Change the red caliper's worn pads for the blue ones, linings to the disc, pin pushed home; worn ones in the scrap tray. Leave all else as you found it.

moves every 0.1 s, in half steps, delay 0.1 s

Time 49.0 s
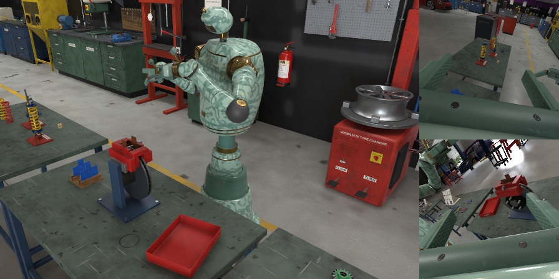C524 R424620715497506400406534505110e485654786 L434584633412509547547505588110e528609561

hold
B497499506
B489495520
B480490538
B473486552
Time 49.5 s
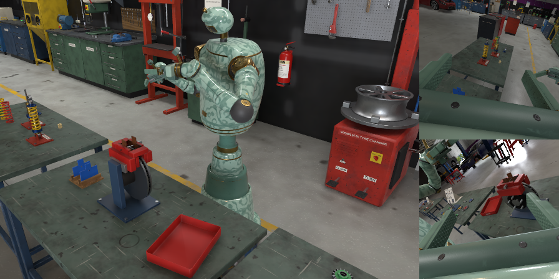C524 R425620713501507400406535502110e484654786 L438585632410509543544505590110e533609563

B470484559
B470485558
B475487548
B482491534
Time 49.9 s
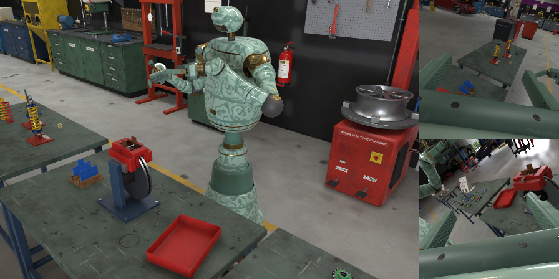C524 R433620707518506402407534485110e478654789 L460584630404509527527505596110e564609577

B492496516
hold
hold
hold
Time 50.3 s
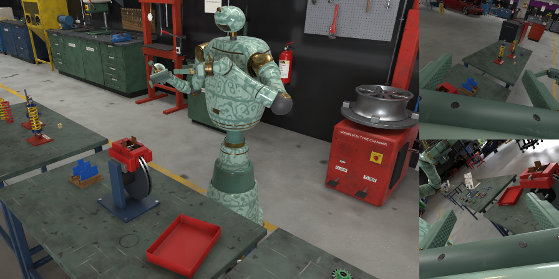C524 R435620706522506403408534481110e476654790 L465584629403509523523505597110e575609583

hold
hold
R500500500 L500500500
hold
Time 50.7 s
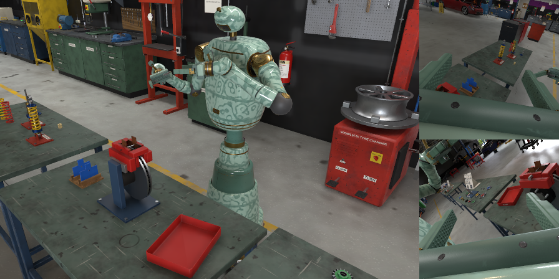C524 R435620706522506403408534481110e476654790 L465584629403509523523505597110e575609583

hold
hold
hold
R500510500e494492529 L500510500e507488495
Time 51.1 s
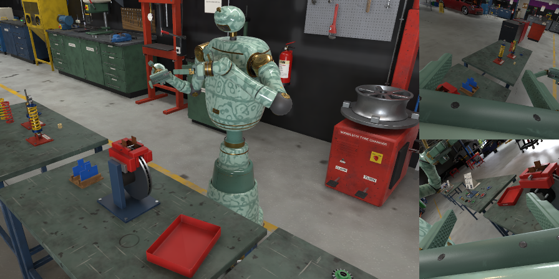C524 R435620706522506403408534481110e476654790 L465584629403509523523505597110e575609583

R500526500e488488555 L498526499e512484489
R500536500e486494558 L500538500e510494488
R500536500e487500547 L500538500e509502489
R503526500e491496536 L501526498e506500492
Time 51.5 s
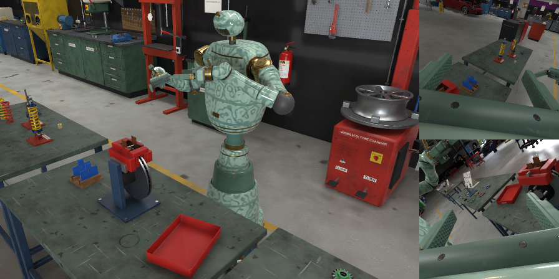C524 R434627706522507403408534482110e474653799 L464591629403509523523505597110e577607581

R503512500e493486528 L503510500e505490497
Re496486515 Le504488498
hold
hold
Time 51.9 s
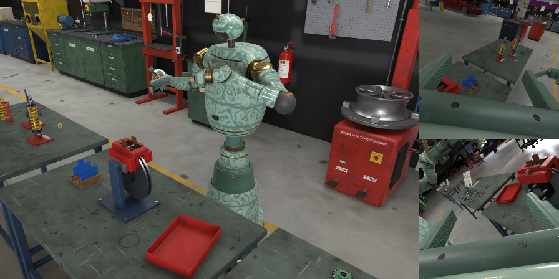C524 R435629706522506403408534482110e472651805 L465593629403509523523505597110e578606580

R500500500
R501500506 L497504500501498498493
R495498527507498504500 L484522494504492493500
R489496554516496508496 L465544486507486485480
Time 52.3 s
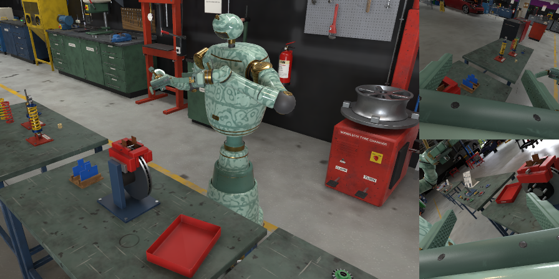C524 R435629707522507403408534482110e472651805 L464594629403510521522504597103e577606580

R483494580522494511500 L442572476510474475500
R481492598527496514497 L429594467511462471484
R476490607530500514500 L424606463510454472500
R476492610531504513497 L427610463508448475484
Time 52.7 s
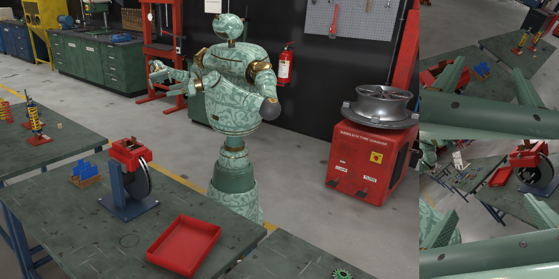C524 R431628725522527406405528485103e473641814 L451611623404526502500494600073e563614581

R477494613532510511500 L433612462504442480500
R474494619531518510497 L437614463500440484488
R472494622526528509500 L443610466494440492500
R472496625522538508497 L450600466490442497500
